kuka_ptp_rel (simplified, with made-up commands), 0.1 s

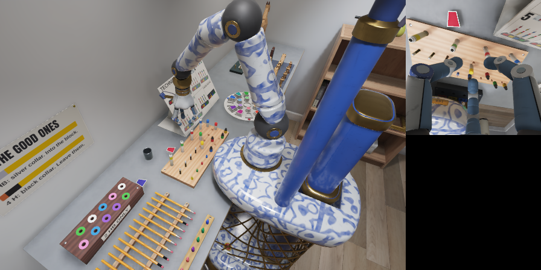R joints -27 19 -35 124 17 41 85, 425 -27 178, 1 0 -100, -26 -97 0, 37, tips 0 -27 147, 23 14 147, -23 13 147. Torso joints 580. Base. Camera 10 593 822, 33 -63 -70, -88 -47 2

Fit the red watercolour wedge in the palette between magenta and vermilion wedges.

PTP_REL {A1 -1.28, A2 2.86, A3 1.89, A4 -0.61, A5 2.11, A6 -1.80, A7 2.17}
GRIP(37.0)
